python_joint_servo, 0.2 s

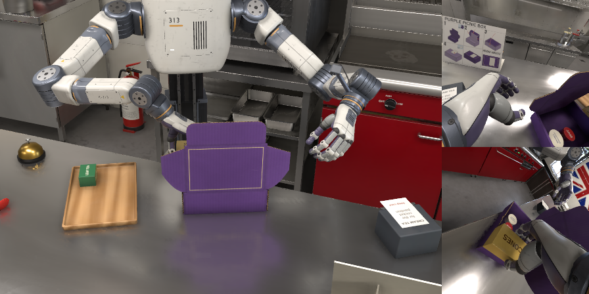R joints 65 38 -69 103 81 -62 -30, 524 -47 132, 17 -1 -99, 6 100 0, 51, tips 15 12 124, 21 78 125, 4 78 125, -13 78 122, -27 75 109. L joints 43 40 -14 79 81 -72 19, 652 278 213, -5 -72 -70, -100 7 0, 40, tips 15 -19 124, 21 -74 125, 3 -74 125, -12 -75 122, -27 -77 110. Torso joints 790. Camera 1788 -132 921, -85 12 -52, 14 99 1
right.servo_j([1.140, 0.655, -1.203, 1.805, 1.417, -1.087, -0.532])
right.gripper.move(0.051)
right.move_thumb(0.015, 0.012, 0.124)
right.move_index(0.021, 0.078, 0.125)
right.move_middle(0.004, 0.078, 0.125)
right.move_ring(-0.013, 0.078, 0.122)
right.move_little(-0.027, 0.075, 0.109)
left.servo_j([0.755, 0.707, -0.253, 1.379, 1.418, -1.261, 0.329])
left.gripper.move(0.040)
left.move_thumb(0.015, -0.019, 0.124)
left.move_index(0.021, -0.074, 0.125)
left.move_middle(0.003, -0.074, 0.125)
left.move_ring(-0.012, -0.075, 0.122)
left.move_little(-0.027, -0.077, 0.110)
torso.move(0.790)

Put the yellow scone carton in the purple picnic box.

right.servo_j([1.158, 0.527, -1.220, 1.664, 1.389, -1.082, -0.542])
right.gripper.move(0.036)
right.move_thumb(0.015, 0.028, 0.122)
right.move_index(0.021, 0.070, 0.124)
right.move_middle(0.004, 0.073, 0.124)
right.move_ring(-0.012, 0.075, 0.121)
right.move_little(-0.028, 0.074, 0.109)
left.servo_j([0.752, 0.708, -0.252, 1.383, 1.418, -1.261, 0.332])
